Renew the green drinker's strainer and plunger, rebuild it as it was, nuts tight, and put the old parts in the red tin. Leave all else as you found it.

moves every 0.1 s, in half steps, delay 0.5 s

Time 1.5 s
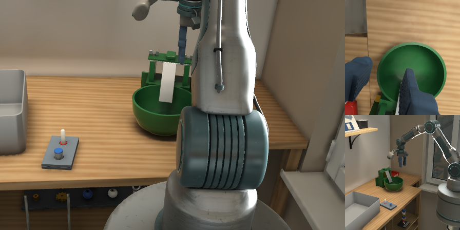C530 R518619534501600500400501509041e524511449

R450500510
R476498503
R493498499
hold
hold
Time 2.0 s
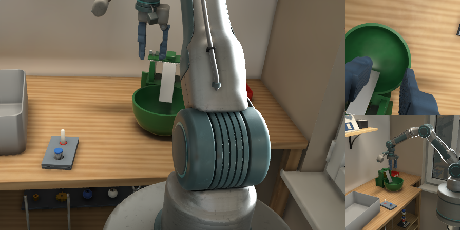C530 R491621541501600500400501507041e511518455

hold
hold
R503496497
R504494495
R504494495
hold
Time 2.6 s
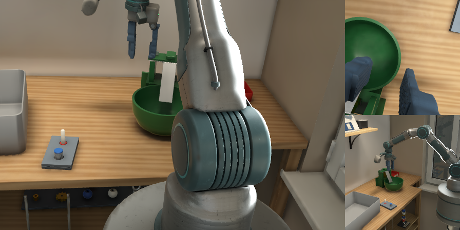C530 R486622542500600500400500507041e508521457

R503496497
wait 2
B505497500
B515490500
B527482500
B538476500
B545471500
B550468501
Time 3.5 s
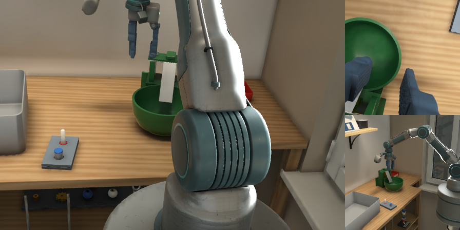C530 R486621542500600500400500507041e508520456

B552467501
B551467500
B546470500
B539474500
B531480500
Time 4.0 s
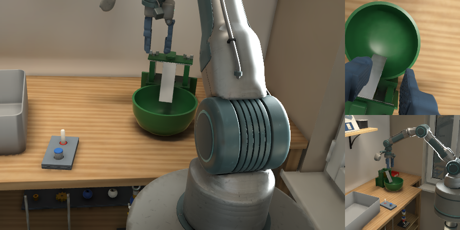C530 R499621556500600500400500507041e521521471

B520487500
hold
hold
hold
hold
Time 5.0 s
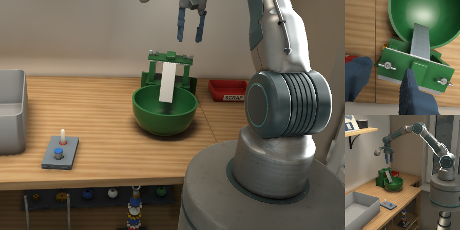C530 R522620582500600500400500507041e544520497

R509528505
R510548506
R507560504
R506554500
R505536497
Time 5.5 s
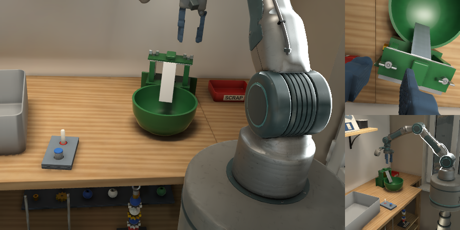C530 R522621583500600500400500507041e544520497

R505516497
R505504497
hold
hold
R501496498500502500484
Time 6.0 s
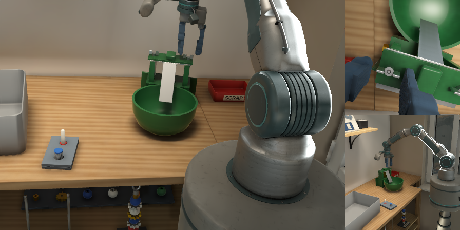C530 R523634585500600500400500506041e544526502

hold
R503498497500500500500
hold
hold
hold
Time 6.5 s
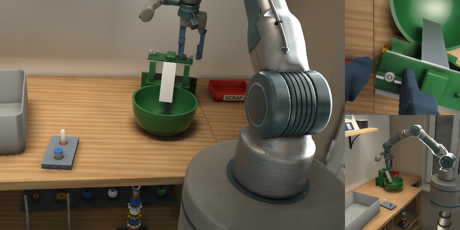C530 R524636585500600500400500506041e544527503

hold
R500498497500500500490
hold
hold
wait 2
R501498493500484500500
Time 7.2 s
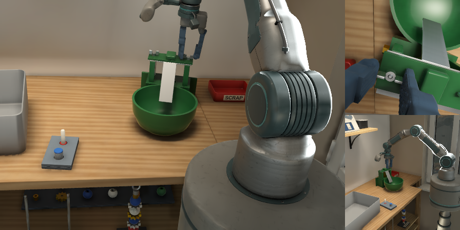C530 R524636585500600500400500507033e544527503

R501498490500468500500
R502498489500462500500
R502498489500458500500
R505498485500434500500
R507498482501408498500
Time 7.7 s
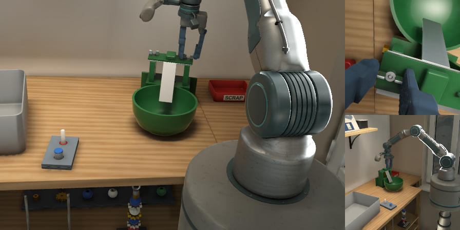C530 R524636585500600500400500507033e544527503

R510498482501394498500
R513498485501398498500
R509498489500430497500
R507498492500464497510
R502498494501486498507
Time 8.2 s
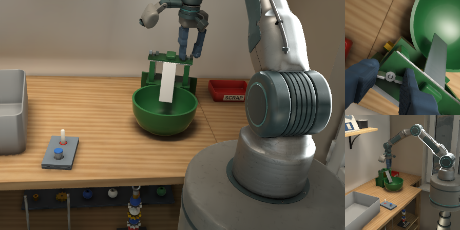C530 R525636583500600500406500466033e545525502

R502498494
hold
R501496498500506500500
R494492500500542500500
R489486504500580500500
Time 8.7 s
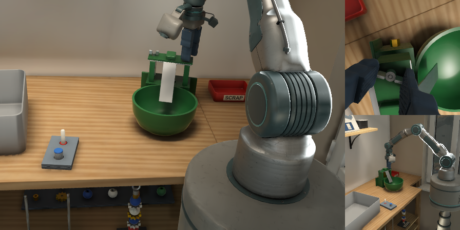C530 R526636581499600500453499412036e546524501

R488484508499598502500
R494486510499602502500
R502492513500602500500
R509496508500596500500
R512498486500560500500
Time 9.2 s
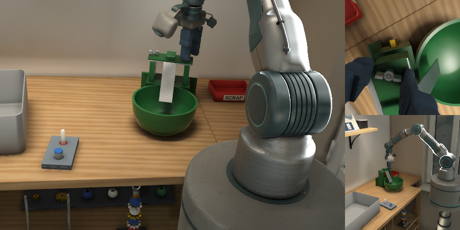C530 R526636581500600500442500418040e545523500

R512496465502520501500
R521494463
R532496475
R542498494
R543498508
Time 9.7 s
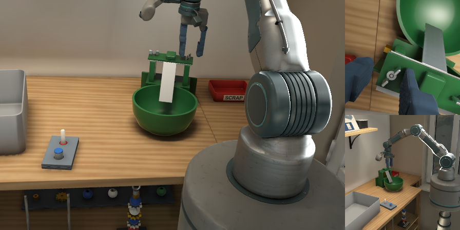C530 R525634584500600499400500497040e545525502

R532496525
R514498536
R505498544
R500498543
R487498534
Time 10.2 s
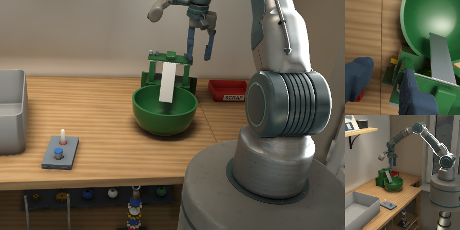C530 R532634578499600500400499506040e548520498

R470498519
R461496503
R459496486
R471496470
R485496456
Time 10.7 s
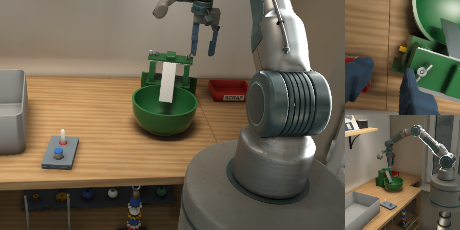C530 R534634589500600500400500506040e550526504

R497496448
R505496449
R518496463
R532496478
R543498492
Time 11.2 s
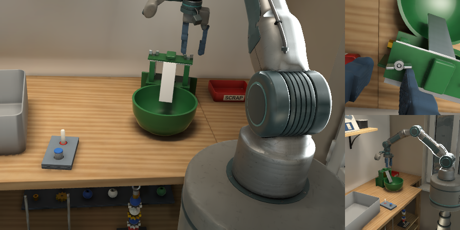C530 R526634588500600500400500506040e545528504

R543498505
R530496523
R514496539
R506498545
R500498543
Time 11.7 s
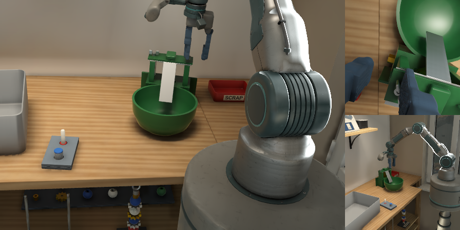C530 R528634578500600501400500506040e547520498

R485498532
R470498519
R462498502
R461496487
R471496470
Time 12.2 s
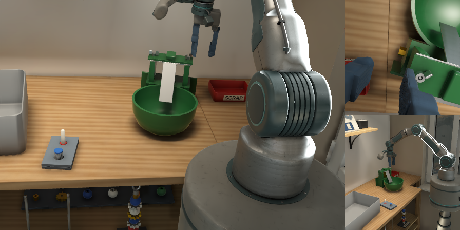C530 R535634586500600500400500506040e550525502

R485496456
R497496448
R505496449
R518496463
R534498476
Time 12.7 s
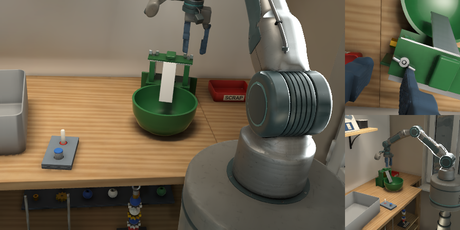C530 R527634589500600500400500506040e546529505

R543498492
R543496505
R530496523
R514498539
R505498546
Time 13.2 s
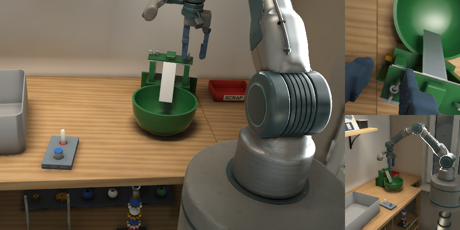C530 R528633578500600501400500506040e546521498

R500498543
R485498532
R470498519
R461496503
R461496487
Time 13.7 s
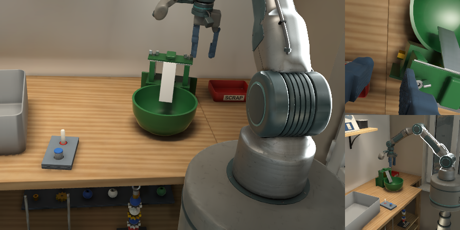C530 R535633584500600500400500506040e550523501

R471496470
R488496456
R497496448
R503496447
R517496462
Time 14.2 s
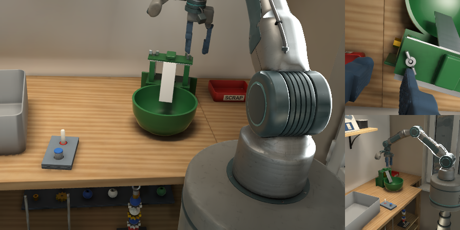C530 R529633590500600500400500506040e547529506

R534496479
R545498494
R543498505
R530498523
R514496539
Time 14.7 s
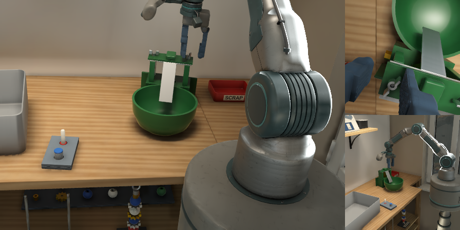C530 R526633579500600501400500506040e545522499

R505496546
R500498543
R485498532
R469498518
R459498496
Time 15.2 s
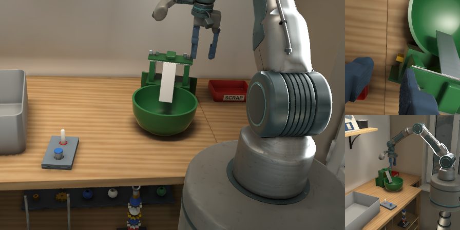C530 R534633580499600500400499506040e550521499

R460496479
R473496479
hold
hold
R503498497
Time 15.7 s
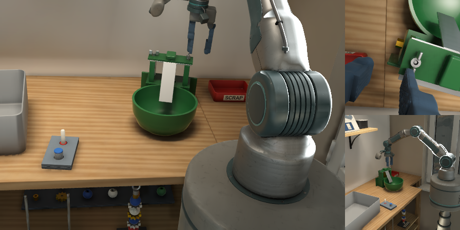C530 R531633591500600500400500506040e548529505

R500498497
R490496502
R485498503500496500500
R489500482500478500500
R498502462500456500500
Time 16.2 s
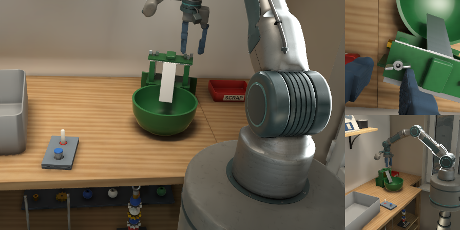C530 R526633588500600500400500506040e545528504

R506504463500446500500
R508508478500448500500
R507508492500468500500
R505504497500488500485
hold
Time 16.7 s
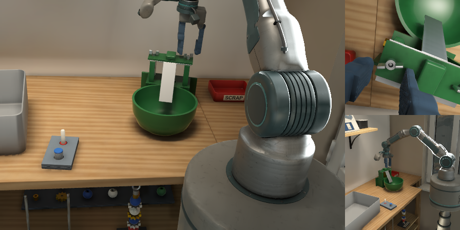C530 R523634586500600500400500495040e544528504

hold
R501496498
hold
hold
R501498498500496500500
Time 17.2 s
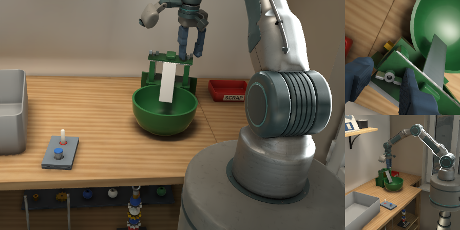C530 R524636583500600500407500464040e544525502

R504498495500476500500
R507496492502454501500
R508496491502444501500
R507496492500446500500
R505496494498458499500
R505494494500470500500
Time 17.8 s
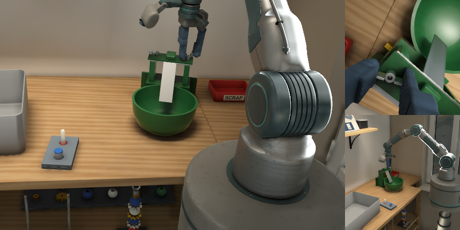C530 R525636583500600500407500463033e544525502

R504492495500476500500
R504490495500480500500
R504494495500488500500
R503496497
hold
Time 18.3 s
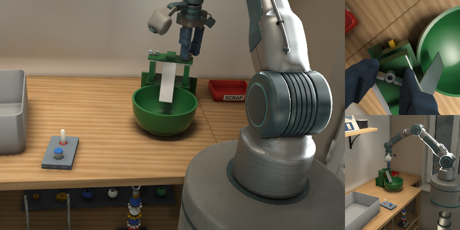C530 R526636581500600500430500429033e545524501

hold
R503484497
R508474497
R531472492500496500500
R557484486500494500500
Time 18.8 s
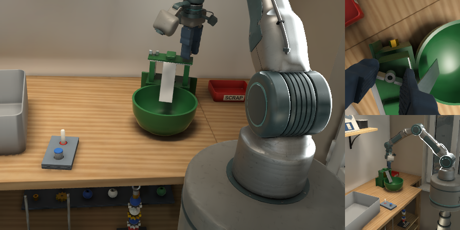C530 R526635581500600499443499418033e546523500

R578512483500490500500
R588540480500484500500
R587560482500480500500
R584566482501478498500
R581570482501476498500
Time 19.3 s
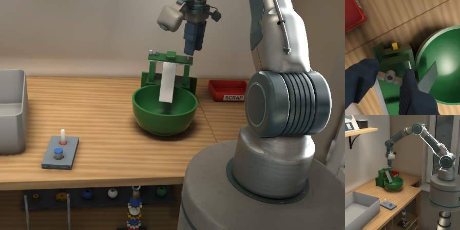C530 R530631580500600500445500417033e547521499

R575572483501476498500
R571578485500476497500
R566582485500476497500
R557588486501480498500
R547590488501484498500
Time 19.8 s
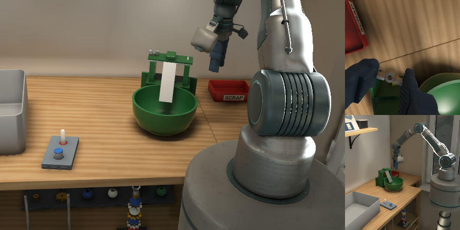C530 R553644576499600500460499408033e557521500

R531584492500488500500
R517574496
R507552495501498498500
R503530497
R500512497
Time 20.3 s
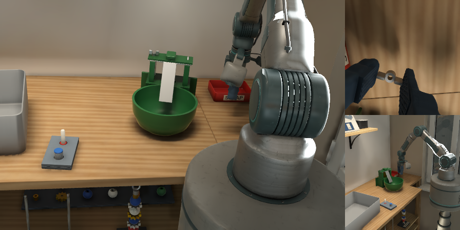C530 R570667573500600500481499402033e566531508

R498502499500500500511
hold
hold
hold
hold
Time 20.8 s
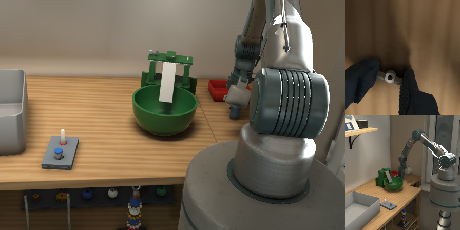C530 R573683572500600500485500401033e569542515

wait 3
R500498497
hold
hold
R500484494
R498464493
R495432493500502500500
R490408497500506500500
R480394502500518500500
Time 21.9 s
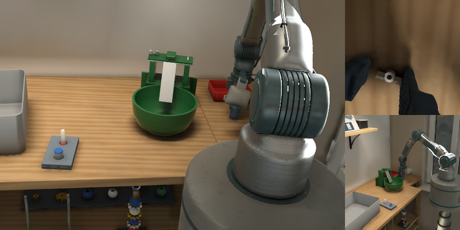C530 R573683572500600499485500401044e569542516

R468392504499532502500
R452396509499542502500
R440404512500550500497
R426416513500554500500
R417424513499556502500
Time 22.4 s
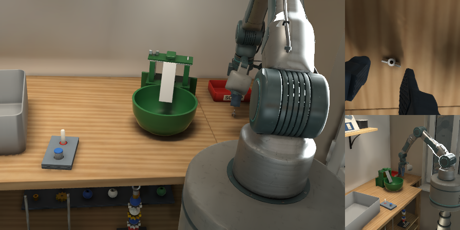C530 R572668571500600500481500402044e568533510

R410434515499558502500
R403444517500560503500
R398452518502562501500
R398458518500560500500
R395464518499558502500
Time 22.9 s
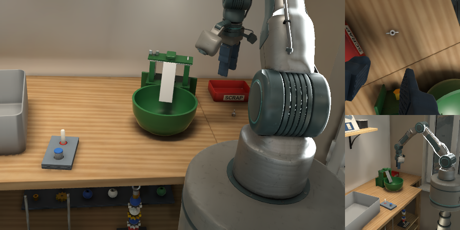C530 R556642574501600500441500419041e561520500

R394468520500554503500
R394472520502550501500
R393480517502544501500
R399496516500534503500
R410514515500522503500
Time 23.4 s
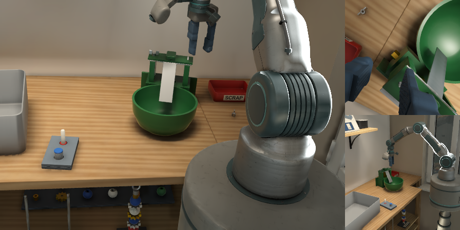C530 R529629580501600499407501464041e548519498

R443526509502510501500
R475526502
R496514499
R501502498500500503500
hold
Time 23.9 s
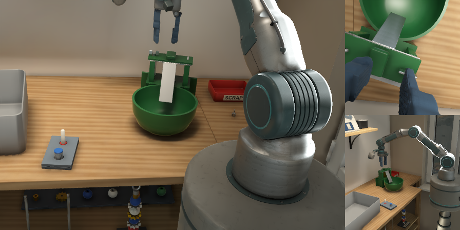C530 R500625585500600499400500504041e534528501

R503498497
R503500497
R504510498
R504520501500498500500
R506526500
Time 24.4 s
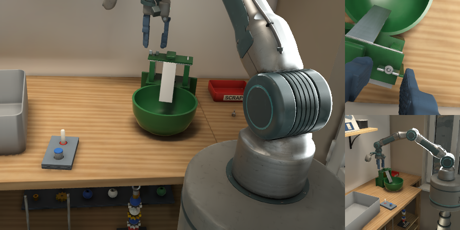C530 R494630587500600500400500507041e530534504

R504524498
R505514497
R505504497
hold
hold
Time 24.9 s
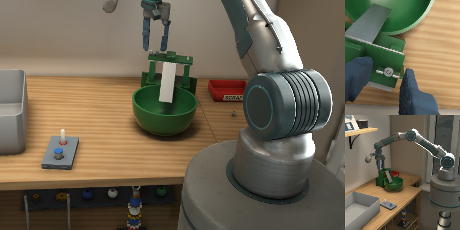C530 R494633587500600499400500506041e530535505

R503498497501500498485
hold
hold
R500496497
hold
hold
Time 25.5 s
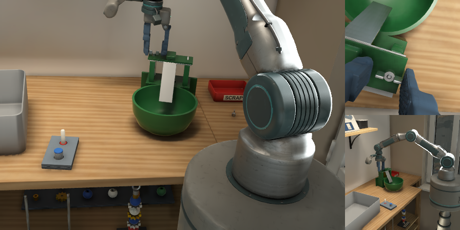C530 R495637587500600499400500506041e530537506

R500496494502484501490
R502496491502470501500
R501496490500462500500
R502496489500458500500
R503496487500434500500
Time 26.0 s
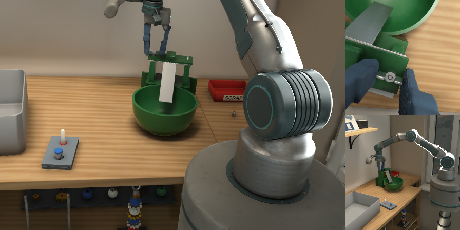C530 R495637587500600500400500505033e530537505

R506496484500408500500
R509496484500398500500
R510496485500402500500
R509496489500430500500
R505496491500464500510
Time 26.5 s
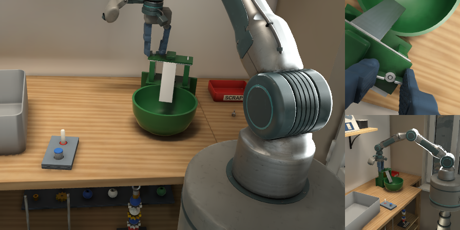C530 R496637586500600500404500473033e530535505

R502496494500486500507
hold
hold
R501496498501508498500
R496490499500544500500
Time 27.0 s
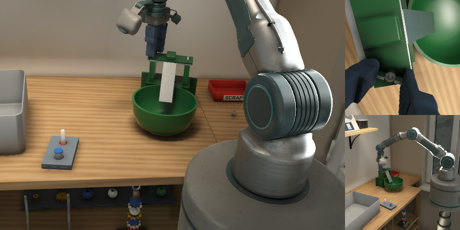C530 R498637583499600500451499413033e531532503

R489486501500582500500
R489484507498598499500
R494486510499600502500
R502490513500602503500
R511496509500596500500
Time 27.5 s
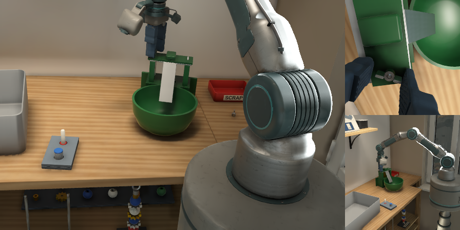C530 R497636583500600500448500414040e531532503

R512498486500560500500
R512496465
R521494463
R533496473
R543498492
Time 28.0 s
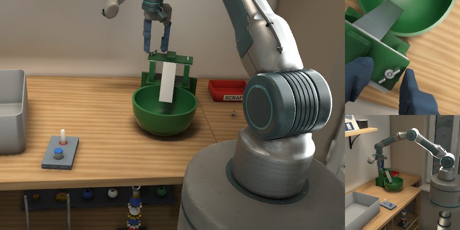C530 R495634585500600500402500480040e530534504

R543498508
R529496525
R513496537
R505498544
R502498541
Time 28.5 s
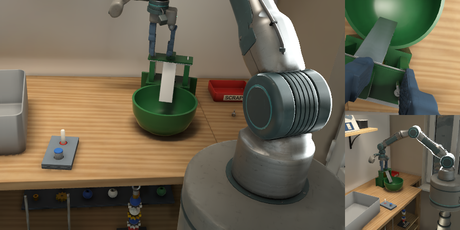C530 R501634580499600500400499507040e533528500

R487498534
R472498521
R462498502
R461496485
R469496468
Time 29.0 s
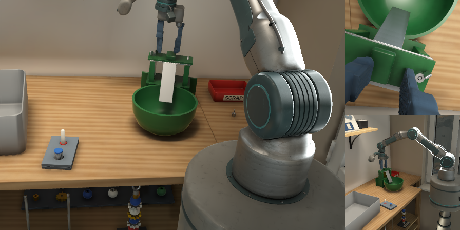C530 R506634589500600499400500506040e535532505

R485496456
R497496448
R505496449
R518496463
R532496478
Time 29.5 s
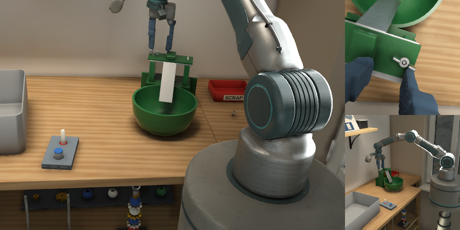C530 R499634592500600500400500506040e531539508

R543496492
R544498507
R532496525
R514498539
R503498545
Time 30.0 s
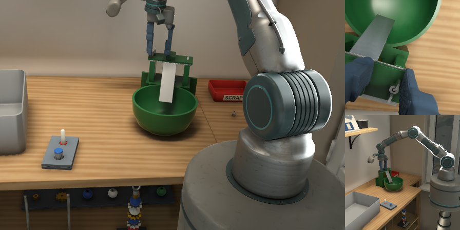C530 R499634580500600500400500506040e532529501

R499498541
R487498531
R472498518
R461496503
R461496487
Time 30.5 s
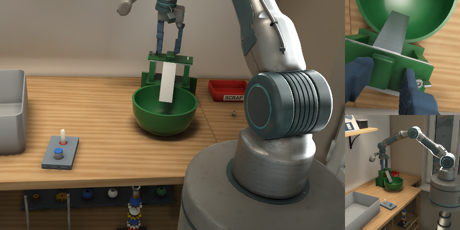C530 R506633586499600499400500506040e535530503

R471496470
R488496456
R497496448
R505496449
R518496463
